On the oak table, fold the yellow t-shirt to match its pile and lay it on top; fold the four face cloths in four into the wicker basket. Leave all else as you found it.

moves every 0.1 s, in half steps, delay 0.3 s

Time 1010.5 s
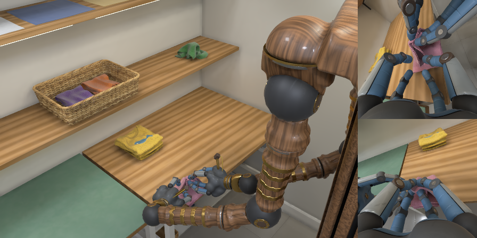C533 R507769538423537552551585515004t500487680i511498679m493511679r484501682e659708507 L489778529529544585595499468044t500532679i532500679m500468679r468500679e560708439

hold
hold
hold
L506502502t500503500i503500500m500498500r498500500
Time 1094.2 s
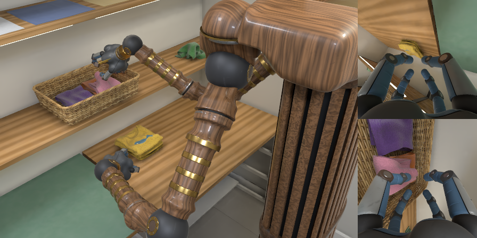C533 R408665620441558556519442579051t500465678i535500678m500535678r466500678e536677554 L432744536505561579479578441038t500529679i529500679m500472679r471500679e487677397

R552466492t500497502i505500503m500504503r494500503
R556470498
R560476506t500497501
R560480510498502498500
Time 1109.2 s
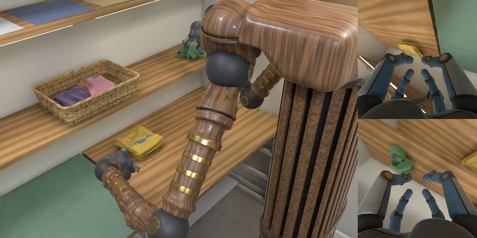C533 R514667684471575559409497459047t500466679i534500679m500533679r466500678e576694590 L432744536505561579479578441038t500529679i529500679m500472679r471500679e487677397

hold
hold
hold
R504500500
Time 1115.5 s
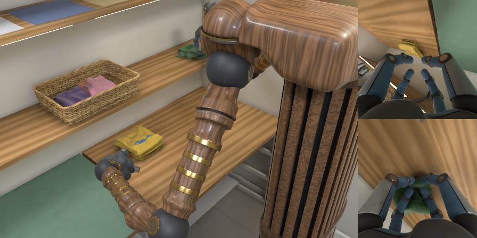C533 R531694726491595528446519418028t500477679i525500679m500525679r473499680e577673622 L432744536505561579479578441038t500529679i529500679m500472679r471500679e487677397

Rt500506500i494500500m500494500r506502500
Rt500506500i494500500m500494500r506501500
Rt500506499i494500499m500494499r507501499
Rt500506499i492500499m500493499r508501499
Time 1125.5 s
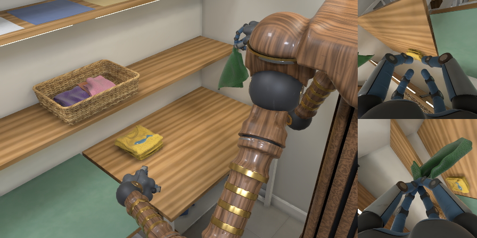C533 R570658659454559566432524431000t500494679i512497680m498513681r490501679e621701555 L457744504505561579479578441038t500529679i529500679m500472679r471500679e511677366

hold
hold
hold
hold
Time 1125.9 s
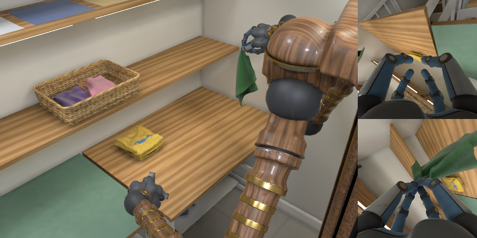C533 R577658651454559566432524431000t500494679i512497680m498513681r490501679e627701547 L463744497505561579478578441038t500529679i529500679m500472679r471500679e517677359

hold
hold
hold
hold
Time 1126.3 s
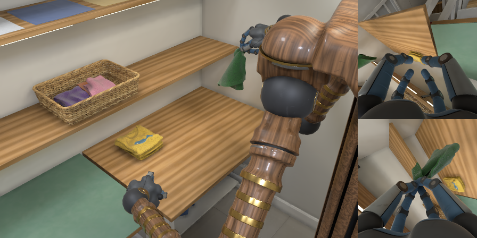C533 R575659653454559566432524431000t500494679i512497680m498513681r490501679e627701548 L462744498506562579479578441038t500529679i529500679m500472679r471500679e517677359

hold
hold
hold
hold
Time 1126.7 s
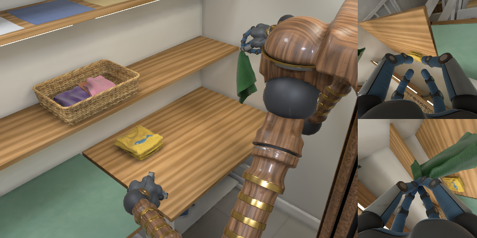C533 R576659652454559566432524431000t500494679i512497680m498513681r490501679e627701547 L463744498505561579479578441038t500529679i529500679m500472679r471500679e517677359

hold
hold
hold
hold
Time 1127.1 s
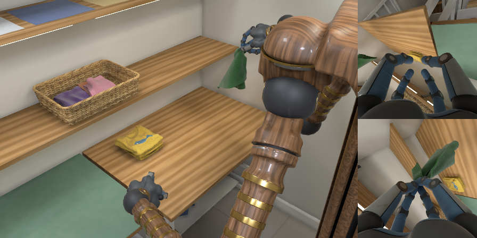C533 R576659652454559566432524431000t500494679i512497680m498513681r490501679e627701547 L463744498505561579479578441038t500529679i529500679m500472679r471500679e517677359

hold
hold
hold
hold
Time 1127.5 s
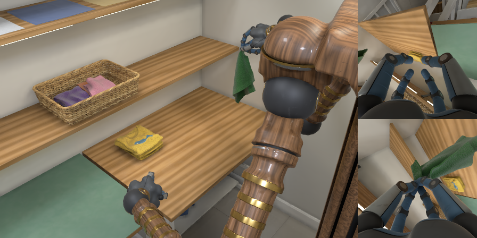C533 R576659652454559566432524431000t500494679i512497680m498513681r490501679e627701547 L462744498505561579479578441038t500529679i529500679m500472679r471500679e517677359

hold
hold
hold
hold
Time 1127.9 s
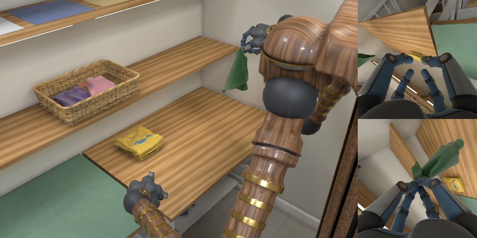C533 R576659652454559566432524431000t500494679i512497680m498513681r490501679e627701547 L463744498505561579479578441038t500529679i529500679m500472679r471500679e517677359

hold
hold
hold
hold
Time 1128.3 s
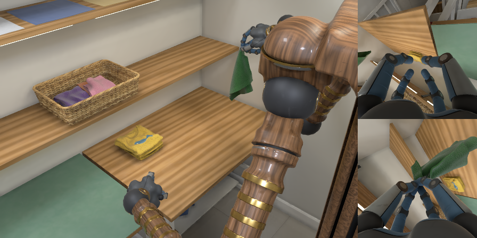C533 R576659652454559566432524431000t500494679i512497680m498513681r490501679e627701547 L463744498505561579479578441038t500529679i529500679m500472679r471500679e517677359

hold
hold
hold
hold
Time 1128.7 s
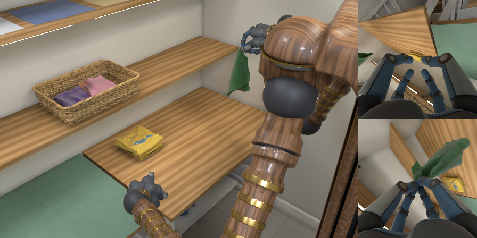C533 R576659652454559566432524431000t500494679i512497680m498513681r490501679e627701547 L463744498505561579479578441038t500529679i529500679m500472679r471500679e517677359

hold
hold
hold
hold
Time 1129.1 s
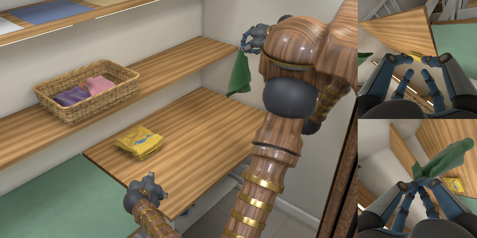C533 R576659652454559566432524431000t500494679i512497680m498513681r490501679e627701547 L463744498505561579479578441038t500529679i529500679m500472679r471500679e517677359

hold
hold
hold
hold
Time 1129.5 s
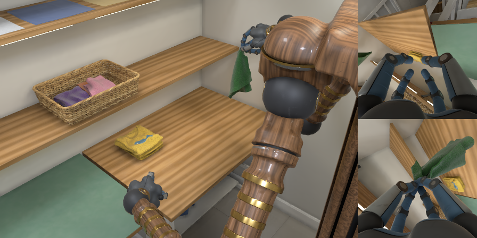C533 R576659652454559566432524431000t500494679i512497680m498513681r490501679e627701547 L463744498505561579479578441038t500529679i529500679m500472679r471500679e517677359

hold
hold
hold
hold
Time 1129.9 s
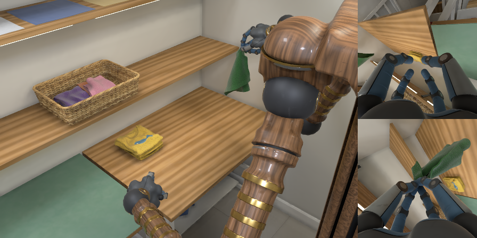C533 R576659652454559566432524431000t500494679i512497680m498513681r490501679e627701547 L463744498505561579479578441038t500529679i529500679m500472679r471500679e517677359

hold
hold
hold
hold
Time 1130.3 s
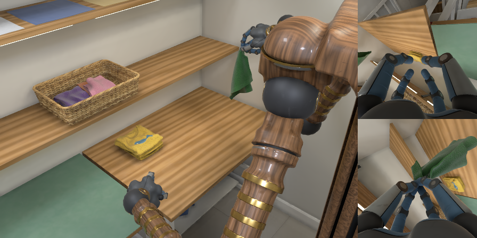C533 R576659652454559566432524431000t500494679i512497680m498513681r490501679e627701547 L463744498505561579479578441038t500529679i529500679m500472679r471500679e517677359

hold
hold
hold
hold
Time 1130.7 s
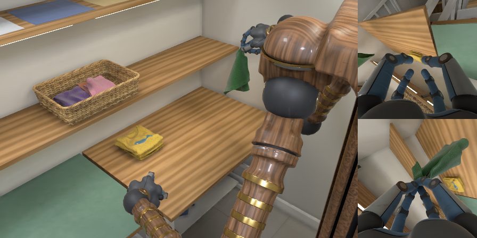C533 R576659652454559566432524431000t500494679i512497680m498513681r490501679e627701547 L463744498505561579479578441038t500529679i529500679m500472679r471500679e517677359

hold
hold
hold
hold
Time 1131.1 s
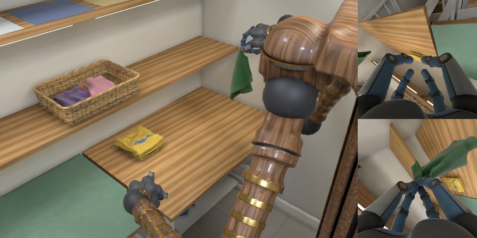C533 R576659652454559566432524431000t500494679i512497680m498513681r490501679e627701547 L463744498505561579479578441038t500529679i529500679m500472679r471500679e517677359

hold
hold
hold
hold
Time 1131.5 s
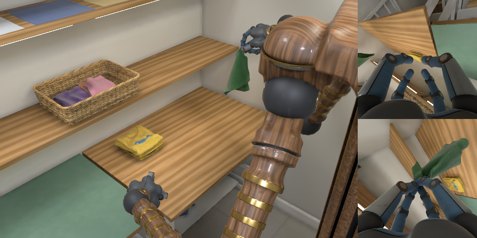C533 R576659652454559566432524431000t500494679i512497680m498513681r490501679e627701547 L463744498505561579479578441038t500529679i529500679m500472679r471500679e517677359

hold
hold
hold
hold
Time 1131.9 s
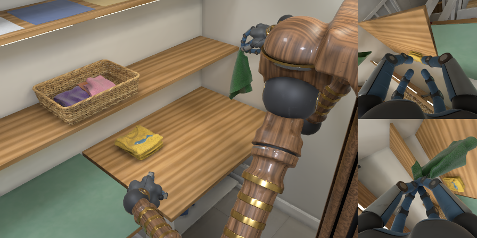C533 R576659652454559566432524431000t500494679i512497680m498513681r490501679e627701547 L463744498505561579479578441038t500529679i529500679m500472679r471500679e517677359

hold
hold
hold
hold
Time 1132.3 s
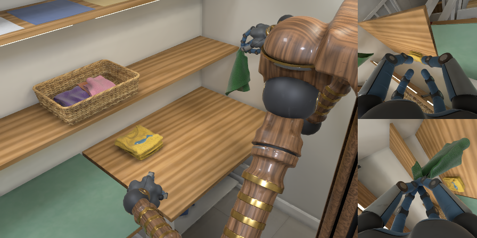C533 R576659652454559566432524431000t500494679i512497680m498513681r490501679e627701547 L463744498505561579479578441038t500529679i529500679m500472679r471500679e517677359

hold
hold
hold
hold
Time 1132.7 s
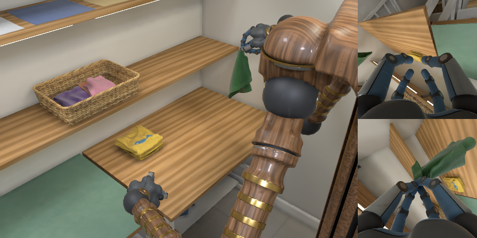C533 R576659652454559566432524431000t500494679i512497680m498513681r490501679e627701547 L463744498505561579479578441038t500529679i529500679m500472679r471500679e517677359

hold
hold
hold
hold
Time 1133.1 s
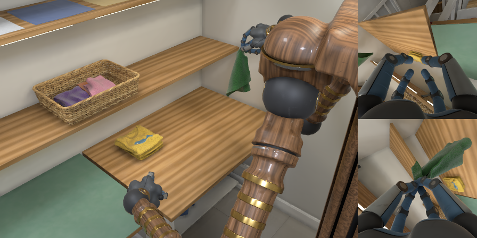C533 R576659652454559566432524431000t500494679i512497680m498513681r490501679e627701547 L463744498505561579479578441038t500529679i529500679m500472679r471500679e517677359

hold
hold
hold
R498498494500498500500
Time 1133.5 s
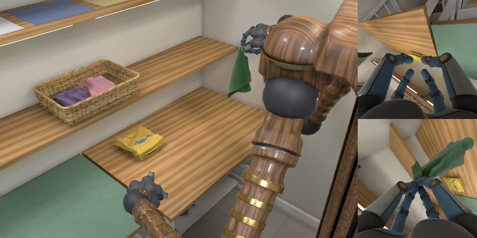C533 R576659652454559566432524431000t500494679i512497680m498513681r490501679e627701547 L463744498505561579479578441038t500529679i529500679m500472679r471500679e517677359

R492496490500496500500
R488496488502494500500
R488496486502492500500
R486496484500492500500
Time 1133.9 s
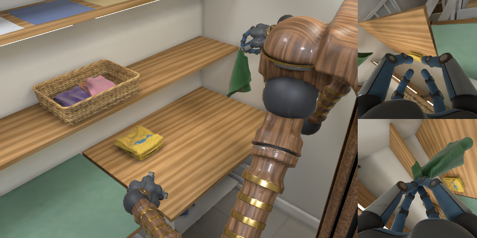C533 R575659652454559566432524430000t500494679i512497680m498513681r490501679e627701547 L463744498505561579479578441038t500529679i529500679m500472679r471500679e517677359

R484496484500492500500
R484496484502492500500
R484496484502492500500
R482494482502490500500
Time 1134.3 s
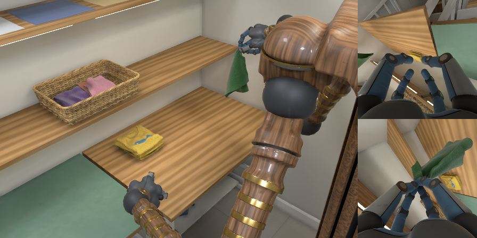C533 R572658649450559564436525427000t500494679i512497680m498513681r490501679e626701547 L463744498505561579479578441038t500529679i529500679m500472679r471500679e517677359

R480494480500490502500
R480494480500490502500
R478494480502490500500
R478494480502490500500
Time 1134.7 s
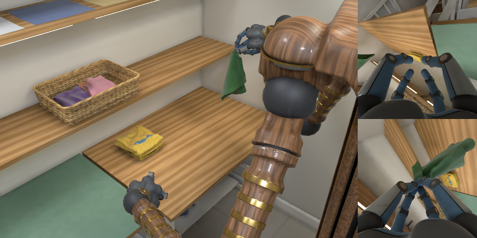C533 R567657645447558561441527424000t500494679i512497680m498513681r490501679e626701546 L462744498505561579479578441038t500529679i529500679m500472679r471500679e517677359

R476494478502488500500
R476494476502488500500
R474494476502488500500
R474494478502488500500
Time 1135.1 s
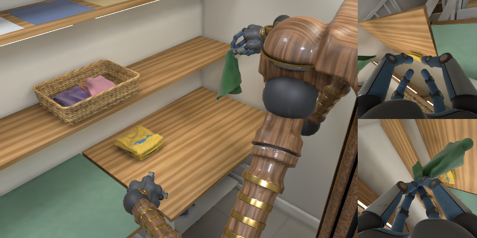C533 R561656641442558558447527420000t500494679i512497680m498513681r490501679e625701546 L462744498505561579479578441038t500529679i529500679m500472679r471500679e517677359

R474492478502488500500
R474492476502486500500
R472492474502486500500
R472494474500486500500
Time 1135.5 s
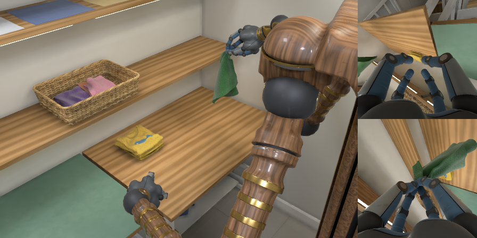C533 R555655635437557553455529416000t500494679i512497680m497513681r490501679e624701546 L462744498505561579479578441038t500529679i529500679m500472679r471500679e517677359

R472494474500486500500
R472492476502488500500
R472492474502488500500
R472492474502486502500
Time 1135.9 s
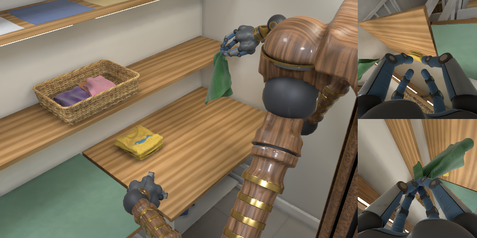C533 R547654630433557547464530412000t500494679i512497680m497513681r490501679e623700547 L462744498505561579479578441038t500529679i529500679m500472679r471500679e517677359

R472492474502486502500
R472494474502486500500
R472494474502486500500
R472492476502486500500
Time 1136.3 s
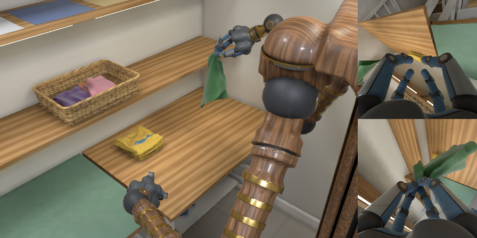C533 R540652624428556541472531409000t500495679i512497680m497513681r490501679e621700547 L462744498505561579479578441038t500529679i529500679m500472679r471500679e517677359

R472492474502486500500
R472492474502488500500
R472492476502488500500
R472492476502486500500
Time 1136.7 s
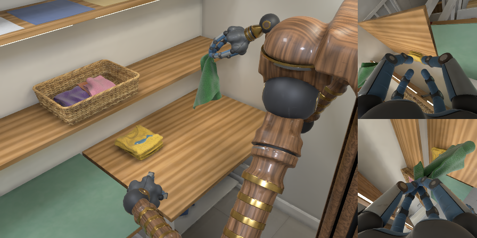C533 R533651618425556534482533407000t500495679i512498680m497513681r490501679e619699548 L462744498505561579479578441038t500529679i529500679m500472679r471500679e517677359

R474494476502486500500
R476494478502488500500
R476492478502488502500
R476492478500488502500
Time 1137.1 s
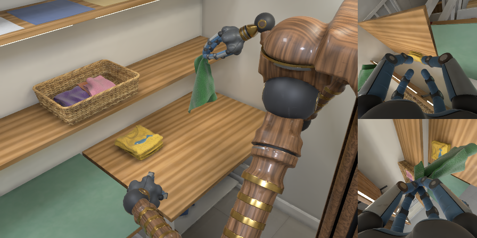C533 R526649612422556528492535407000t500495679i512498680m497513681r490501679e616698549 L462744498505561579479578441038t500529679i529500679m500472679r471500679e517677359

R476494478500490500500
R476494478502490500500
R478492480502488500500
R480492482502490500500i453502461
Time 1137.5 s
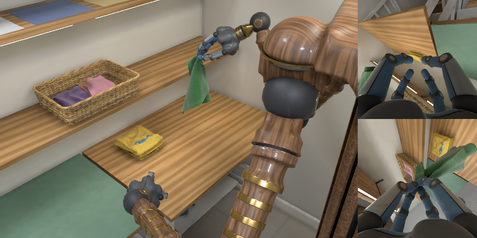C533 R519648607420555521500536407000t500495679i512498680m497513681r490501679e614697551 L462744498505561579479578441038t500529679i529500679m500472679r471500679e517677359

R482494482502490500500
R482496482502490500500e484494500
R482494482500492500500
R484494484500492502500
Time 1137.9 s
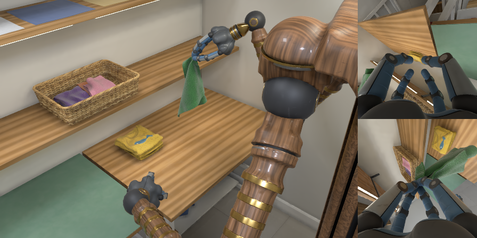C533 R513647602419556516507537407000t500495679i512498680m497513681r489501679e611695552 L462744498505561579479578441038t500529679i529500679m500472679r471500679e517677359

R484494486502492502500
R486496486502492500500
R488496486500494500500
R490496488500494500500
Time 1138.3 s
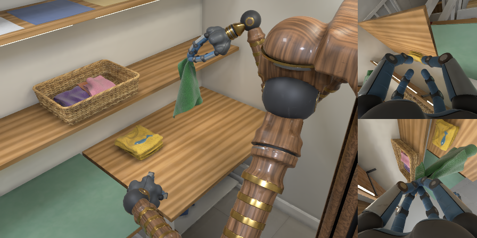C533 R508646598418556511514538408000t500495679i512498680m497513681r489501679e608694552 L462744498505561579479578441038t500529679i529500679m500472679r471500679e517677359

R490494490502494500500
R496496494
hold
hold
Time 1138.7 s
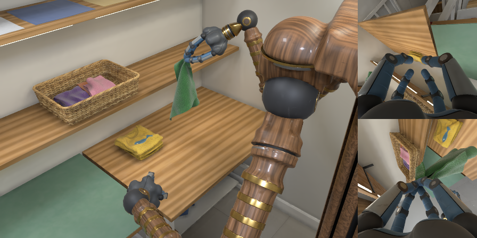C533 R505646595417556507518538410000t500495679i512498680m497513681r489501679e607693553 L462744498505561579479578441038t500529679i529500679m500472679r471500679e517677359

R504498500
hold
hold
hold
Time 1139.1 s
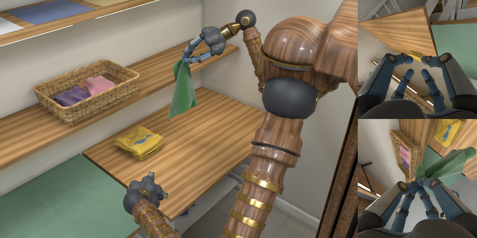C533 R504645594417556506520539410000t500495679i512498680m497513681r489501679e606693553 L462744498505561579479578441038t500529679i529500679m500472679r471500679e517677359

hold
hold
hold
L502496504
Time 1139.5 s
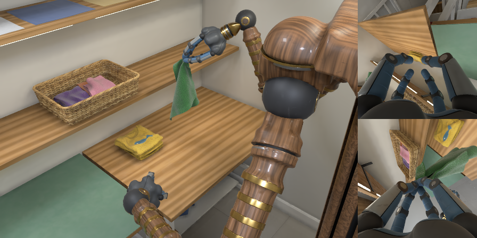C533 R503645594417556506520539410000t500495679i512498680m497513681r489501679e606693553 L462744498505561579479578441038t500529679i529500679m500472679r471500679e517677359

L498492510502502502500
L494488516504504504500
L492484524504504506500
L488478530504504508500e488512524
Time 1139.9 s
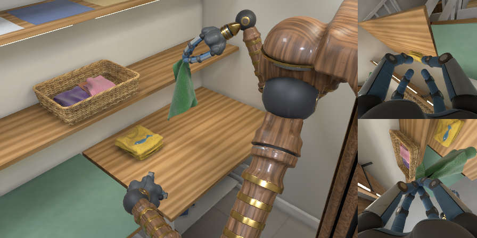C533 R504645594417556506520539410000t500495679i512498680m497513681r489501679e606693553 L462744498505561579479578441038t500529679i529500679m500472679r471500679e517677359

L486474536506506510500e490516530
L484470544508508510500e486516534
L484468548510508510500e484518538
L484464554510508512500e484520542
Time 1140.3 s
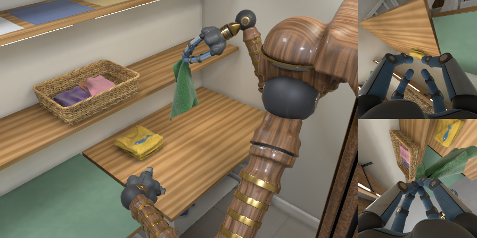C533 R503645594417556506520539410000t500495679i512498680m497513681r489501679e606693553 L460741503506559580473578444038t500529679i529500679m500472679r471500679e514679362

L486460558512508514500e486520546
L486458560514508514500e486520550
L488456564514508514500e488522554
L490456566514510514500e490524558
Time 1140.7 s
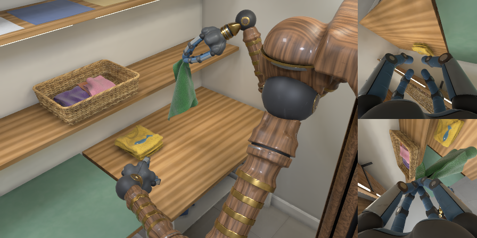C533 R503645594417556506520539410000t500495679i512498680m497513681r489501679e606693553 L456734514507554584464580451038t500529679i529500679m500472679r471500679e511682370

L494454566516510514500e494524562
L496454566518508514500e498526562
L500456566518508514500e502526564
L504458564518508514500e506526566
